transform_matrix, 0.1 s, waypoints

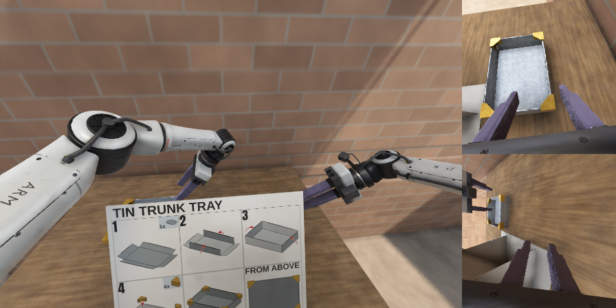R 541 -148 115, -12 78 -62, 10 -61 -79, 32. L 547 268 98, -17 62 -76, 96 28 1, 76. Base. Camera 158 14 531, 83 13 -54, 16 -99 0
right matrix: 0.988 0.097 -0.120 0.541 0.154 -0.607 0.779 -0.148 0.003 -0.789 -0.615 0.115; gripper: 0.032
left matrix: -0.216 0.961 -0.172 0.547 0.732 0.276 0.623 0.268 0.646 0.008 -0.763 0.098; gripper: 0.076
base: 0.000 0.000 0.000

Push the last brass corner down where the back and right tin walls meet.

right matrix: 0.988 0.098 -0.116 0.541 0.152 -0.610 0.778 -0.149 0.006 -0.787 -0.617 0.115; gripper: 0.060
left matrix: -0.212 0.960 -0.181 0.530 0.733 0.279 0.621 0.263 0.647 -0.001 -0.763 0.117; gripper: 0.085
base: 0.000 0.000 -0.001
